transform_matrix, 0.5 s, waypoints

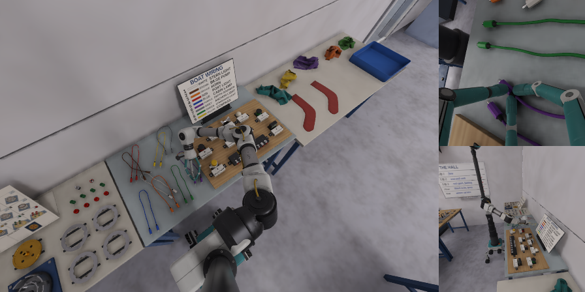R 404 -114 1, -64 31 -71, 64 -31 -71, 7, tips 0 -12 199, 8 4 199, -8 4 199. Base. Camera 33 -46 1103, 38 -27 -89, -59 -81 0
matrix: 0.436 0.637 -0.636 0.404 0.900 -0.308 0.308 -0.114 0.000 -0.707 -0.707 0.001; gripper: 0.007; thumb: 0.000 -0.012 0.199; index: 0.008 0.004 0.199; middle: -0.008 0.004 0.199
base: 0.000 0.000 0.000

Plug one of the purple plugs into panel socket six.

matrix: 0.436 0.637 -0.636 0.403 0.900 -0.308 0.308 -0.115 0.001 -0.707 -0.707 0.008; gripper: 0.000; index: 0.000 0.002 0.197; middle: 0.001 0.003 0.196
